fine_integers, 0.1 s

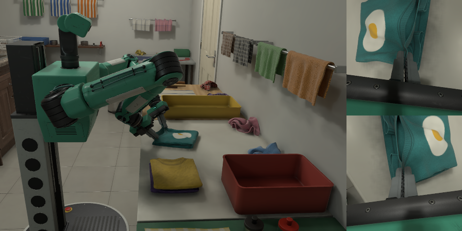R 418 11 36, 67 25 -70, 74 -28 61, 3. L 469 134 39, 34 -64 -69, -73 28 -62, 3. Base. Camera 373 -1257 610, 9 93 -34, 100 -9 3
41812,1065,3553,20759,17080,10668,256,46916,13390,3922,14080,-24999,12286,328,0,0,0

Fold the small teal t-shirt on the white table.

41826,1101,3575,20726,17065,10694,322,46937,13442,3934,14086,-25001,12285,367,-1,-12,0
